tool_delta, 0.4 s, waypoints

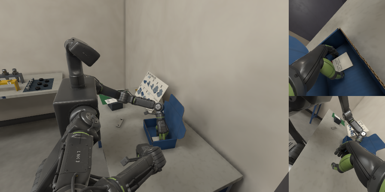R 12 604 501, -5 99 16, -21 -17 96, 31, tips 15 24 124, 21 70 125, 4 70 125, -12 70 122, -28 72 109. L 146 749 819, 0 100 -1, -23 1 97, 66, tips 15 -6 124, 24 -87 125, 6 -87 125, -10 -40 63, -21 -39 57. Base. Camera 1569, 2 45 89, 100 -5 0

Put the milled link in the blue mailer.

R500500500500500500499m500501500l500500500 L501502415500500500484t500490500i500508500m500506500r499499503l500500502 B500500500
